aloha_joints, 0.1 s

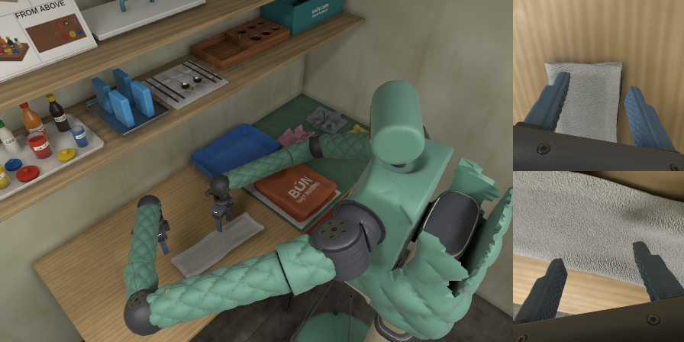R joints 51 22 -75 98 65 -87 59, 654 80 93, -16 16 -97, 17 -97 -19, 66. L joints 65 49 -85 91 79 -91 -74, 756 336 131, -25 9 -97, 86 -44 -26, 55. Torso joints 871. Base. Camera -68 810 1440, 42 -57 -71, -80 -60 0
[1.143, 0.847, -1.484, 1.591, 1.375, -1.582, -1.283, 0.50, 0.884, 0.389, -1.311, 1.704, 1.139, -1.513, 1.031, 0.60, 0.871, 0.000, 0.000, 0.000]

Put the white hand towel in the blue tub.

[1.141, 0.885, -1.466, 1.641, 1.358, -1.538, -1.303, 0.50, 0.878, 0.341, -1.328, 1.713, 1.039, -1.544, 1.238, 0.63, 0.871, 0.000, 0.000, 0.000]
